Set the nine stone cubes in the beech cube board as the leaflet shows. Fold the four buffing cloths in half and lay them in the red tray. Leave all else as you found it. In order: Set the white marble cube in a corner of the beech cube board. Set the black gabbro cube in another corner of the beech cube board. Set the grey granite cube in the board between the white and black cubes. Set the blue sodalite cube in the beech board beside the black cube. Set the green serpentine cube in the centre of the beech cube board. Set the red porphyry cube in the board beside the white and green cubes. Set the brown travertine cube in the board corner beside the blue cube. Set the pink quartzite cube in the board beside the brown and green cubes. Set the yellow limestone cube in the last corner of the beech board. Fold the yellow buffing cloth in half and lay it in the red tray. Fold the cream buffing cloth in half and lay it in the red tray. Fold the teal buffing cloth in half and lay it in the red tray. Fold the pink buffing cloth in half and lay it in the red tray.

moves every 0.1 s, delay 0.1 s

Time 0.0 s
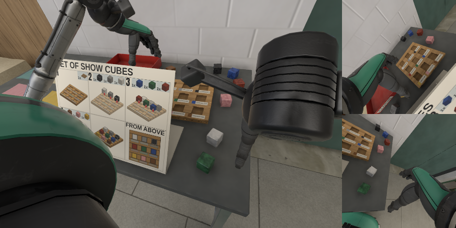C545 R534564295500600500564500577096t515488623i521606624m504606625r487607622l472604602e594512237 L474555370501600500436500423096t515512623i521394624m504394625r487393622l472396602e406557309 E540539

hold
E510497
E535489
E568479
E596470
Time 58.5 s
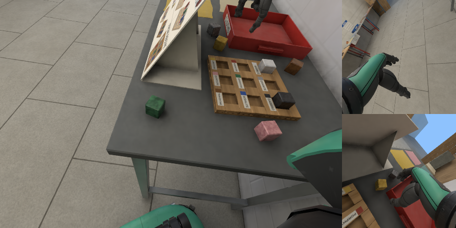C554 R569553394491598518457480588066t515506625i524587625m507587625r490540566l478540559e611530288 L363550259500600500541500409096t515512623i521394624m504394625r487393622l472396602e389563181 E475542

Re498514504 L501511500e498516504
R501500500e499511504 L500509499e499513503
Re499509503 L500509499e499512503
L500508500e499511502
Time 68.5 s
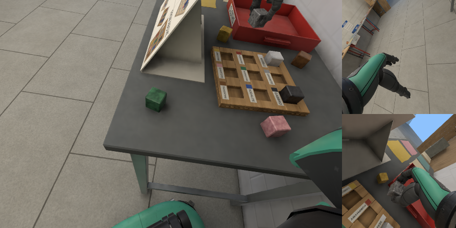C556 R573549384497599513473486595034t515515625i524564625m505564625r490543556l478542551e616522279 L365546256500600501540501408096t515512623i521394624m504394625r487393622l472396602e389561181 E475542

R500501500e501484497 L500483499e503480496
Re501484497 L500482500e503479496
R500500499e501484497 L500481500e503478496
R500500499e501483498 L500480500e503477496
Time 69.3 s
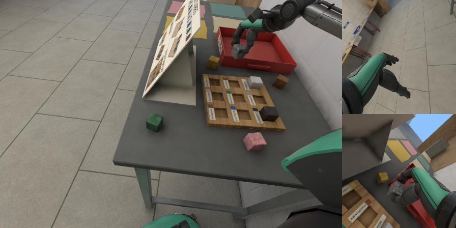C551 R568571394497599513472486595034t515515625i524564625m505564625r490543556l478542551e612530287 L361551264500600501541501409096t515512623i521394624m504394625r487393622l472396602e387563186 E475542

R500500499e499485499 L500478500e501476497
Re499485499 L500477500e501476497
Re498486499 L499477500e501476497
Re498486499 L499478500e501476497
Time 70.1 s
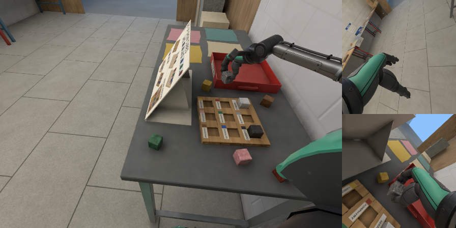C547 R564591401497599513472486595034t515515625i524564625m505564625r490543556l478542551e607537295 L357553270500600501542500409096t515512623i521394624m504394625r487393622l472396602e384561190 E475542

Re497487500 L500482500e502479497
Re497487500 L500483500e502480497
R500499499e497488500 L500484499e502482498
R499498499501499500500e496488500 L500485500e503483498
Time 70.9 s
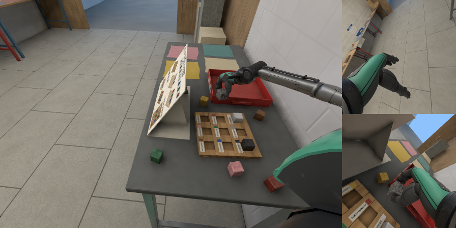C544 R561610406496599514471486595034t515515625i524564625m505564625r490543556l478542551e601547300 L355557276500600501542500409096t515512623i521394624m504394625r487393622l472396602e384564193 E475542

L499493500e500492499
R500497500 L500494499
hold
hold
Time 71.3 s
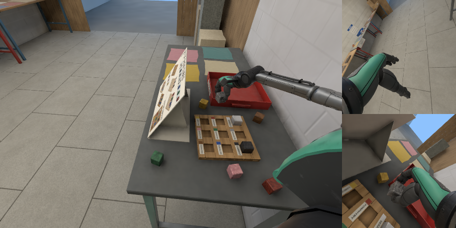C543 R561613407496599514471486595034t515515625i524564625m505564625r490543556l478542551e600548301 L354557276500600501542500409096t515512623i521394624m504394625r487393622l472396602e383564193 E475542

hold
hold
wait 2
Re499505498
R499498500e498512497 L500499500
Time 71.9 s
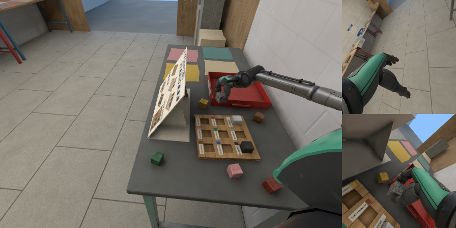C544 R561612407496599514472485595034t515515625i524564625m505564625r490543556l478542551e600548301 L355557276500600501542500409096t515512623i521394624m504394625r487393622l472396602e383563193 E475542

Re497516496
Re496519496
R499498500e496518495
Re494521495
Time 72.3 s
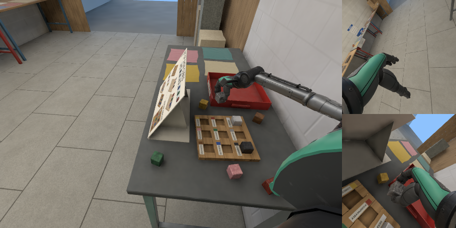C543 R561613407496599514472486595034t515515625i524564625m505564625r490543556l478542551e599555299 L354557276500600501542501409096t515512623i521394624m504394625r487393622l472396602e383564193 E475542

R499498500e491524495
R499498500e488525495
Re485525496
R499498500e483526496
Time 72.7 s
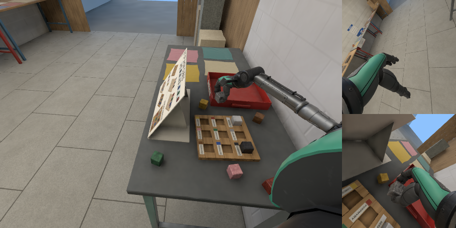C543 R560613407496599514472486595034t515515625i524564625m505564625r490543556l478542551e595565297 L354557276500600501542501409096t515512623i521394624m504394625r487393622l472396602e383564193 E475542

Re480525497
R499498501e477525498
R499497501e474523499
R499498500e471521500
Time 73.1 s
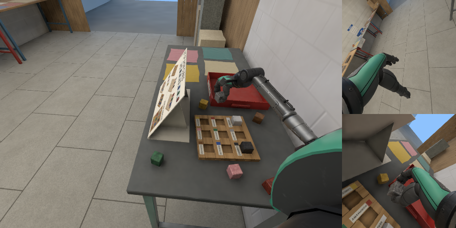C543 R561613407496599514472486595034t515515625i524564625m505564625r490543556l478542551e587576295 L354557276500600501542501409096t515512623i521394624m504394625r487393622l472396602e383564193 E475542

Re473516501
hold
hold
hold
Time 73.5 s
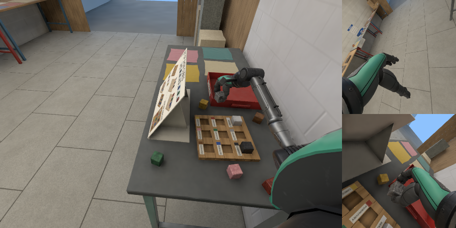C543 R561613407496599514472486595034t515515625i524564625m505564625r490543556l478542551e577583295 L354557276500600501542501409096t515512623i521394624m504394625r487393622l472396602e384564193 E475542

hold
R507498487500501500500
R515499472500503500500
R521499461500505500500t502531492i497482493m500486494e516515464
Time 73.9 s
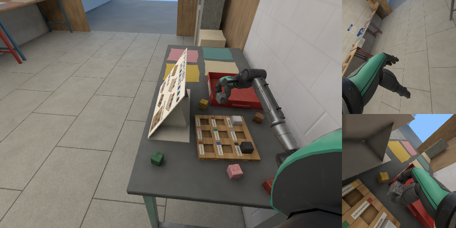C544 R563613403497599514473486595034t515515625i524564625m505564625r490543556l478542551e578584293 L355557276500600501542500409096t515512623i521394624m504394625r487393622l472396602e384564193 E475542

R524499456499506500500
R523500457499507501500
R521501461499507501500
R519501465499506500500
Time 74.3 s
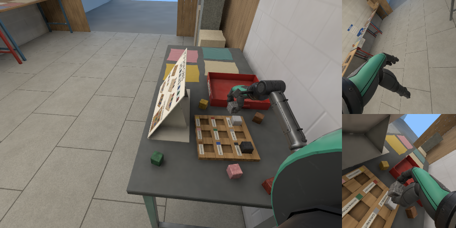C543 R573613385498599514483486597034t514514624i523563625m506564625r490543556l478542551e585590277 L354557276500600501542501409096t515512623i521394624m504394625r487393622l472396602e383564194 E475542

R517502469499506500500
R514503473499507500500
R512503477499507500500
R510502483499507500500
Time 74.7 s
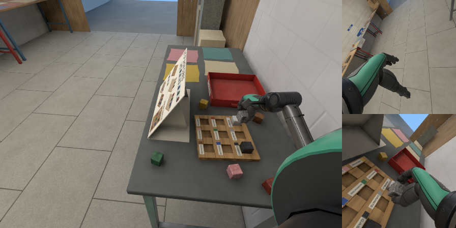C543 R580614372499599514492486599034t514514624i523563625m506564625r490543556l478542551e587593263 L354557276500600501542501409096t515512623i521394624m504394625r487393622l472396602e383564193 E475542

R507504488499506500500
R503508493500505500500
R501513497500504500500
R500523499
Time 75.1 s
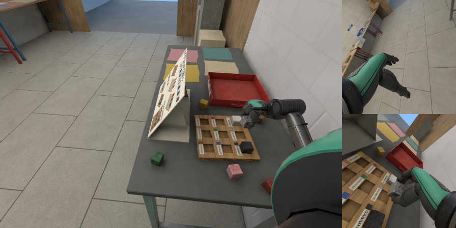C543 R582616368500599513500487599034t514514624i523563625m506564625r490543556l478542551e585594256 L354557276500600501542501409096t515512623i521394624m504394625r487393622l472396602e383564194 E475542

R500531499
R500527500
R499517500
R500507500
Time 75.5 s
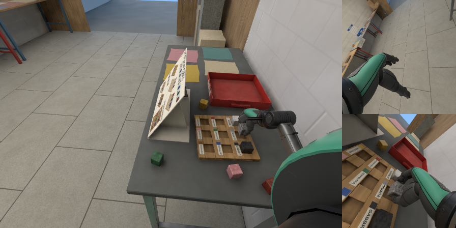C543 R583628368500599513502487599034t514514624i523563625m506564625r490543556l478542551e582596254 L354557276500600501542501409096t515512623i521394624m504394625r487393622l472396602e383564193 E475542

hold
hold
hold
R499501499500501500500t504532492i498483494
R498502499499502500500
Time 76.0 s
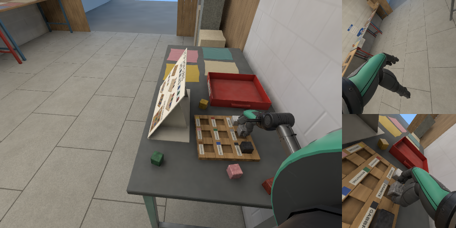C543 R583630368500599513502487599034t514514624i523563625m506564625r490543556l478542551e582596254 L354557276500600501542501409096t515512623i521394624m504394625r487393622l472396602e383564193 E475542

R498503499
R498503500500501500500
R499503500500501500500
R499504500
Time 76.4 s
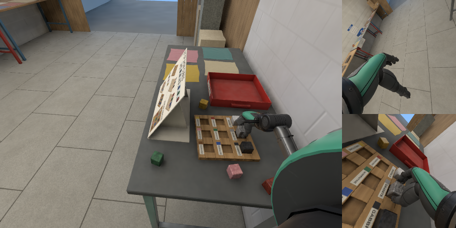C543 R582632367501599512504488599034t515514624i524563625m506564625r490543556l478542551e581597254 L354557276500600501542501409096t515512623i521394624m504394625r487393622l472396602e383564193 E475542

R500506500
R500506500
R500505500
R500504500
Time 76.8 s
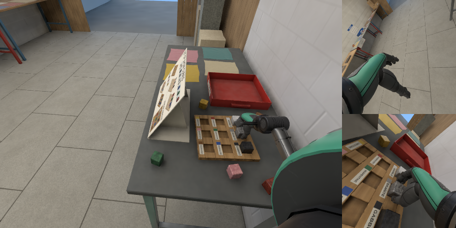C543 R582634368501599512504488599034t515514624i524563625m506564625r490543556l478542551e580597254 L354557276500600501542501409096t515512623i521394624m504394625r487393622l472396602e383564193 E475542

hold
hold
hold
hold
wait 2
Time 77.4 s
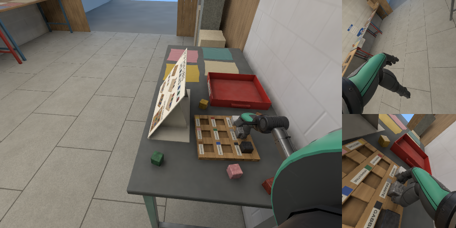C543 R582634368501599512504488599034t515514624i524563625m506564625r490543556l478542551e580597254 L354557276500600501542501409096t515512623i521394624m504394625r487393622l472396602e384564194 E475542

hold
hold
hold
hold
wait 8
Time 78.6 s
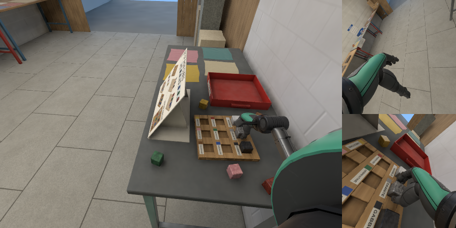C543 R582634368501599512504488599034t515514624i524563625m506564625r490543556l478542551e580597254 L355557276500600501542501409096t515512623i521394624m504394625r487393622l472396602e384564194 E475542

hold
Rt502527495i497484495m500489496
Rt501512499i499493498m500495498
Rt500499500i501500500m499500500
Rt500499500i500501500m499501500
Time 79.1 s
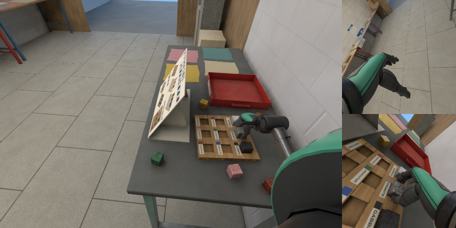C543 R582634368501599512504488599035t515514624i524564626m507564626r490543556l478542551e580597254 L355557276500600501542501409096t515512623i521394624m504394625r487393622l472396602e384564194 E475542

Rt500498500i500502500m500501500
Rt500498500i500502500m500502500
R500504499t500496499i500504499m500505499r500500501
Rt500492500i500513500m500515499r500499502l500500503
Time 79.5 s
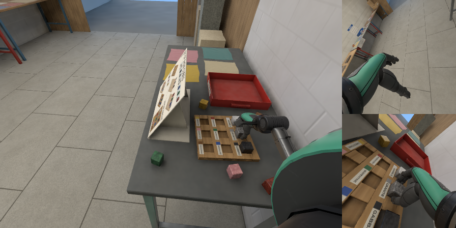C543 R582634368501599512504488599039t515512624i524566626m506566626r490543556l478542551e580597254 L354557276500600501542501409096t515512623i521394624m504394625r487393622l472396602e384564194 E475542

Rt500491500i500514500r500498506l501498505
Rr500499504l501497504
Rm500506500r500499506l501498504
Rm500505501r500499505l500500503
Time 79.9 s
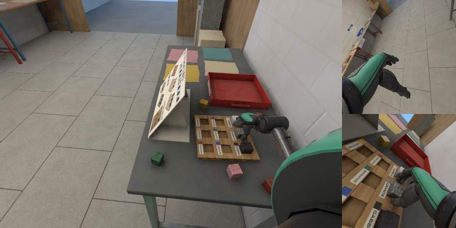C543 R582634368501599512504488599057t515508624i524581626m506578625r490541561l479539556e580597254 L355557276500600501542501409096t515512623i521394624m504394625r487393622l472396602e384564194 E475542

Ri499500500m500505501
Rm500505501r500500502l500500502
Rm500505501
Rt500496501m500505500
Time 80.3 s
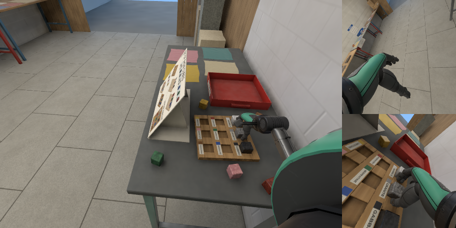C543 R582634368501599512504488599058t515507624i524581626m506580625r490540565l478540559e580597254 L355557276500600501542501409096t515512623i521394624m504394625r487393622l472396602e384564194 E475542

hold
hold
hold
Rt500497500
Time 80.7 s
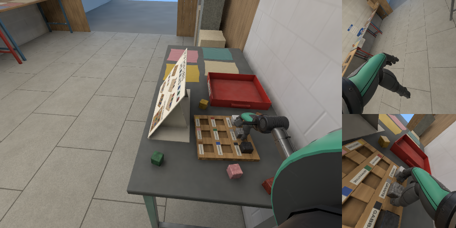C543 R582634368501599512504488599060t515507625i523581626m506583625r490540566l478539559e580597254 L355557276500600501542501409096t515512623i521394624m504394625r487393622l472396602e384564194 E475542

hold
Rt500497499m501501500
hold
hold
R501497499m500501500
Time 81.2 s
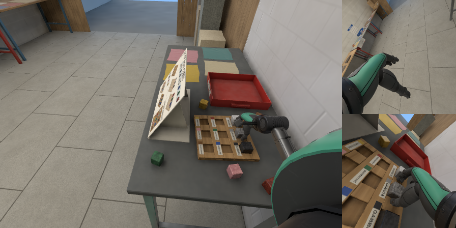C543 R582634368501599512504488599060t515507624i523581626m507582625r490540566l478539559e580597254 L355557276500600501542501409096t515512623i521394624m504394625r487393622l472396602e384564194 E475542

R501486499t500498500m499501500
R501477501t500501500
R500474500t500505500m499499500
R500481499t500506500m500498500
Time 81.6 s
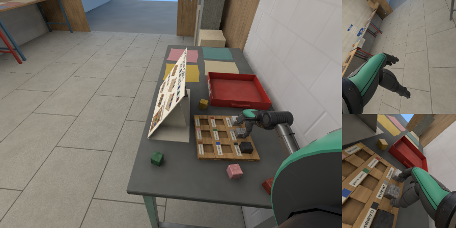C543 R582629367501599512504488599062t515505624i523581626m506583625r490540566l478539559e581597254 L354557276500600501542501409096t515512623i521394624m504394625r487393622l472396602e383564193 E475542

Rt500506500
R500499500
hold
Rt500499500i500502500m500502500
R504498495499502500500t500494500i500506500m500506500
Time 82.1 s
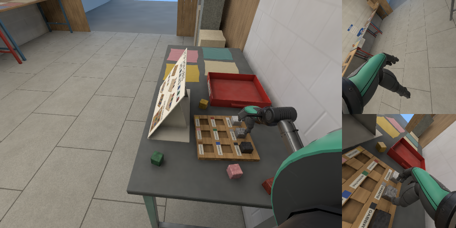C543 R582624367501599512504488599054t515512624i523581626m506581625r490540566l478539559e582596255 L354557276500600501542501409096t515512623i521394624m504394625r487393622l472396602e383564194 E475542

R509495487499504499500
R514493479498506497500t500496500
R518491473497507496500
R520491470496508496500
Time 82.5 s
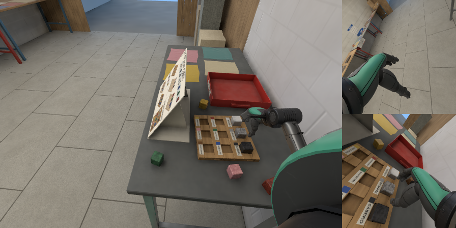C543 R585622362503599510510489599065t515507624i523587626m506587625r490540566l478539559e582596251 L354557276500600501542501409096t515512623i521394624m504394625r487393622l472396602e383564193 E475542

R520493469496509497500
R520495469497509497500
R520497470497508496500
R521499468496508496500
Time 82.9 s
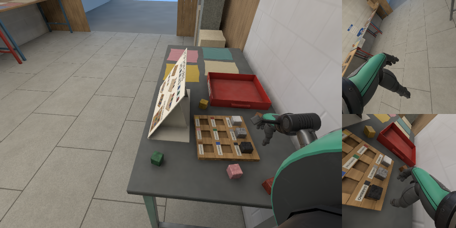C543 R594619348509599505522493597066t515506624i523587626m506587625r490540566l478539559e582595241 L354557276500600501542501409096t515512623i521394624m504394625r487393622l472396602e383564194 E475542

R523500464496509496500
R525501461496509496500e506486467
R526502460496508496500e517475463
R525503462497508496500e520470464
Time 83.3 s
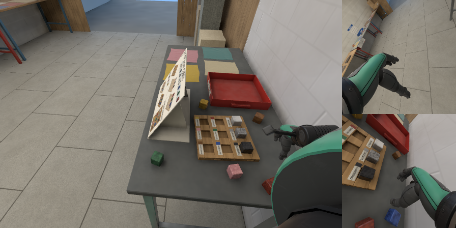C543 R603619335515599499532496595066t515506624i523587626m506587625r490540566l478539559e582592229 L354557276500600501542501409096t515512623i521394624m504394625r487393622l472396602e383564193 E475542

R523504465497508496500e513473469
R518505472496508496500e502485481
R513506481496509496500e496496491
R507509490497507497500e495502497
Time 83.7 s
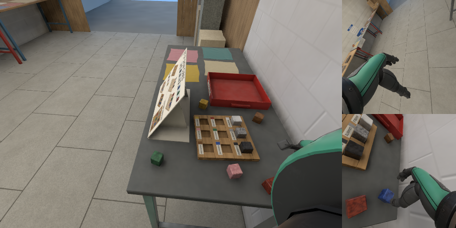C543 R614621317521597491545499589066t515506624i523587626m506587625r490540566l478539559e587581216 L354557276500600501542501409096t515512623i521394624m504394625r487393622l472396602e383564194 E475542

R502513496
R500510499
R500504500
hold
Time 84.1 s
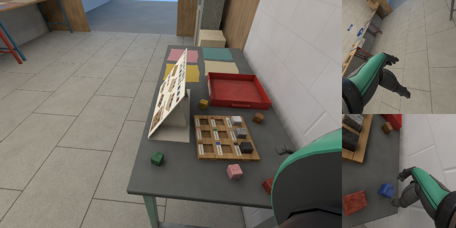C543 R616625314522597487550500586066t515506624i523587626m506587625r490540566l478539559e585582215 L354557276500600501542501409096t515512623i521394624m504394625r487393622l472396602e384564193 E475542

hold
R500507500
R500515499
R499521498
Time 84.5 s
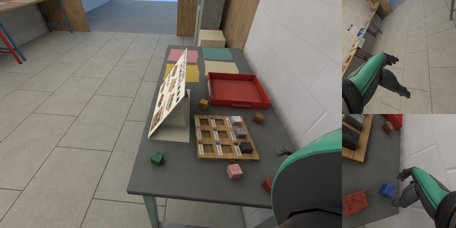C543 R616628314522597487550500586066t515506624i523587626m506587625r490540566l478539559e585583215 L354557276500600501542501409096t515512623i521394624m504394625r487393622l472396602e384564194 E475542

R499524498
R500520498
R500514498
R500507499
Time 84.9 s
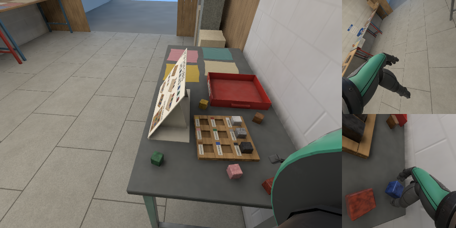C543 R616636313522597487550500586066t515506624i523587626m506587625r490540566l478539559e582584214 L354557276500600501542501409096t515512623i521394624m504394625r487393622l472396602e383564194 E475542

R500502500
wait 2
Rt500506500i500496500m500495500
hold
Rt500506500i500496500m500495500
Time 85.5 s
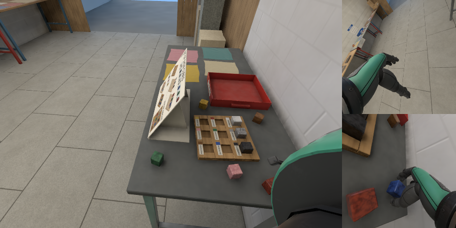C543 R616638313522597487550500586065t515507624i523587626m506587625r490540566l478539559e581584214 L354557276500600501542501409096t515512623i521394624m504394625r487393622l472396602e383564194 E475542

Rt500505500i500496500m500495500
Rt500504500i500495500m500495500
Rt500504500i500495500m500495500
Rt500504500i500495500m500495500
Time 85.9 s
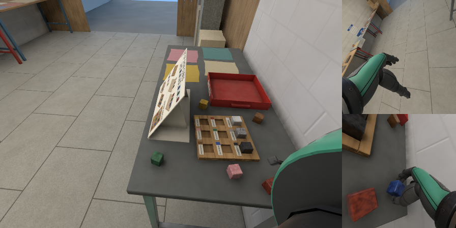C543 R616638313522597487550500586052t515514624i523581626m506580625r490540566l478539559e581584214 L354557276500600501542501409096t515512623i521394624m504394625r487393622l472396602e383564194 E475542

Rt500504500i500495500m500495500
Rt500499500i500495500m500495500
Ri500495500m500495500
R500500500i500495500m500495500
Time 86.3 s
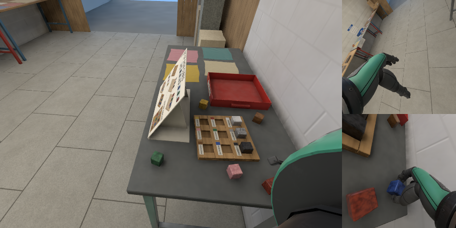C543 R616638313522597487550500586041t515517624i523574626m506573625r490540566l478539559e581584214 L354557276500600501542501409096t515512623i521394624m504394625r487393622l472396602e384564194 E475542

Ri500494500m500495500
Ri500494500m500500499
Ri500494500m500501500
Rt501512499i500496499m500495499r500500499l501500499
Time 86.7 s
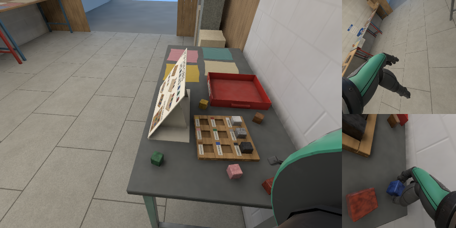C543 R616638313522597487550500586039t515515624i523569626m506569625r490540566l478539559e581584214 L354557276500600501542501409096t515512623i521394624m504394625r487393622l472396602e383564193 E475542

Rt502524496i499492497m500489497r500500497l501500497
Rt503532492i498488496m499486495
Rr500500497l501500497
Rt502530492i498484495m499485495r500500497l501500498
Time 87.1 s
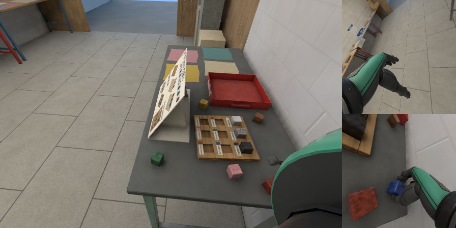C543 R616638313522597487550500586035t515518624i524567625m506567625r490540563l479539557e581584214 L354557276500600501542501409096t515512623i521394624m504394625r487393622l472396602e384564194 E475542

Rl500500498
Rr500500497l500500498
hold
Rr500501497l500501498
R500493500
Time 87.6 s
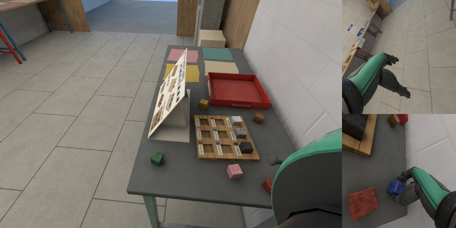C543 R616638313522597487550500586034t515518624i523567625m506567625r490540560l479539554e581584214 L354557276500600501542501409096t515512623i521394624m504394625r487393622l472396602e384564194 E475542

R500482500
R500473500500499500500r500501499l500501499
R499470500500498500500
R493472504500496500500
